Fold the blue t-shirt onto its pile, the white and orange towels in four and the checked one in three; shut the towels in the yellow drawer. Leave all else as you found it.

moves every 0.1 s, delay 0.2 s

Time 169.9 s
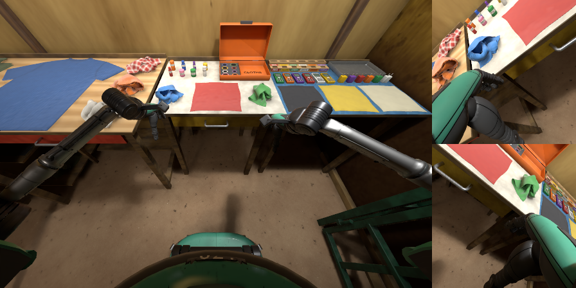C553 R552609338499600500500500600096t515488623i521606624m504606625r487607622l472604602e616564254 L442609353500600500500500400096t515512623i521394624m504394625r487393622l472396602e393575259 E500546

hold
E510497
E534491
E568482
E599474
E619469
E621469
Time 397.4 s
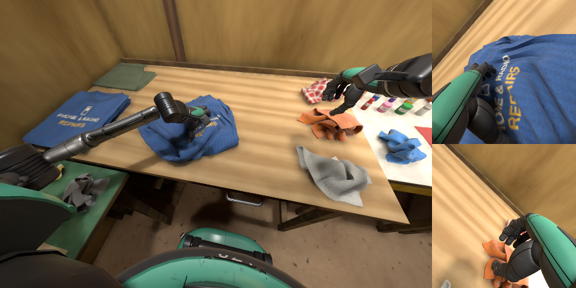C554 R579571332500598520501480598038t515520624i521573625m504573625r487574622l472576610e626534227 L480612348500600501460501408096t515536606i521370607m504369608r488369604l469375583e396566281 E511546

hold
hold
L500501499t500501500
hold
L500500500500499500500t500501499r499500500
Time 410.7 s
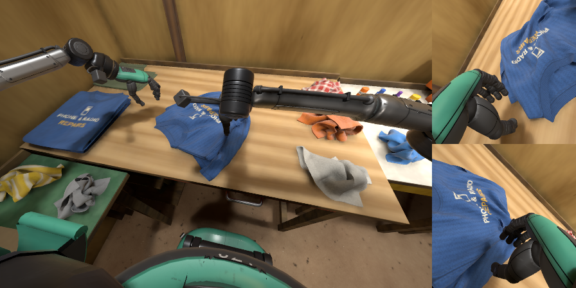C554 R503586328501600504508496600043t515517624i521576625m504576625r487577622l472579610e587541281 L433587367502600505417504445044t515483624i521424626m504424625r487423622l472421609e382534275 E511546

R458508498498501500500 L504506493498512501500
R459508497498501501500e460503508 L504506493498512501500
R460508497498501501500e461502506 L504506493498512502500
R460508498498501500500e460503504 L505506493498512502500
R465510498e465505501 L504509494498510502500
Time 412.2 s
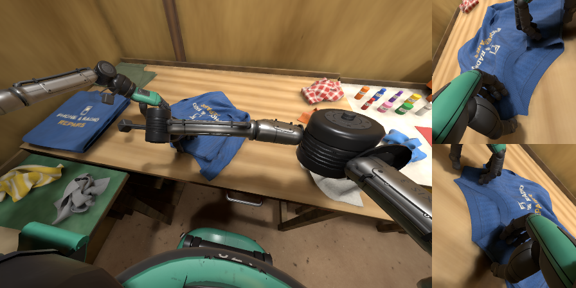C554 R467607325500600497511503599044t515517624i521576625m504576625r487577622l472579610e549553286 L436607361497600499402497478044t515483624i521424626m504424625r487423622l472421609e388539282 E511546

hold
R500502500m499501501 L499503500500500501500
L499503500
Lm500499501
R500502500502500500500t500503500i500499500r500496500l500497500 L499503499500500498500t500498500i500501500m500500501r500505500l500505500
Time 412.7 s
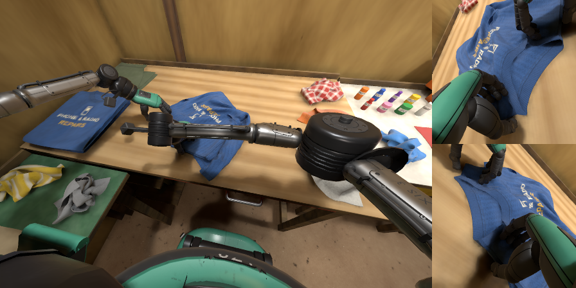C554 R467609326500600497511503599044t515517624i521576625m504576625r487577622l472579610e549555286 L436609361498600500402498479043t515483624i521424625m504424625r487423622l472421609e388540283 E511546

R500503499507500499500t501507499i500497500m500499500r500494500l500494500e500510497 L498504499501500493500t500493499i500504499m500501500r500507500l500506500
R500504498508500499500t500504500i500496500m500497500r500497500l500498500 L498504500501500493500t500496500i500503500m500503500r500504500l500503500
Rt501508499i500496500r500496500l500496500 L498503500t500492499i500504500r500504500l500504500
Rt501514497i500492498m500495499l500497500 L499502500500500499500t500501501i500501501m500501501r500499500l500499500
Rt501518496i500490498m500494499r500496500l500495499 Lt500497500i500502500m500501500r500503500l500503500
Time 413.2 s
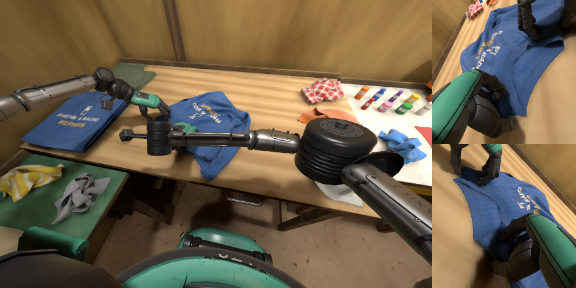C554 R466609326500600506511494599037t515522624i521574625m504575625r487572622l472575610e549557285 L436609361506600501402506479037t515478624i521427625m504426625r487428622l472426609e387541282 E511546

Rt500511498i500492499r500497500l500496500 Lt500491498i500506499m500503499r500503500l500503500
R500501500t500501500i500497500m500497500r500496500l500496500 Lt500489497i500507498m500504499r500504500l500505500
Rt500496502m500497501r500496500l500496500 Lt501489498r500503500
Rt499495502i500500501r500496500l500496500 Lt500495499m500503500
Rt499496502i500501501l500498500 Lt501492498i500506499m500504500r500502500l500502500
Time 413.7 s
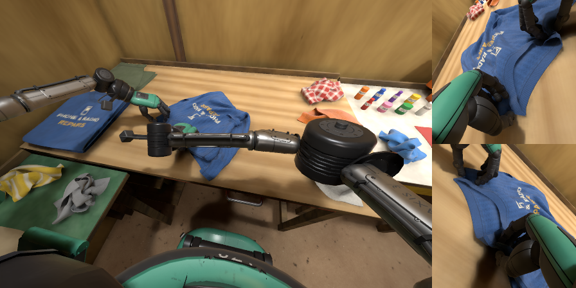C554 R467609326500600506511494599016t516536622i521565624m504569624r487567622l472569609e549557285 L436609361506600502402507479022t516468622i521432624m504429624r487432622l472430609e387541281 E511546

Rt499495501i500502501m500499501r500501500l500501500 Lr500502500
Rt500497501m500501501r500501500l500501500 Lt501488496i500509498m500505499r500503500l500502500
Rt500503500i500499500m500499500r500498500l500498500 Li500506499m500505499r500503500l500503500
Rt501509498i500496499m500498499 Lt501490497i500507499m500506499r500503500
Rt501516495i500493498m500496499 Lr500503500l500503500
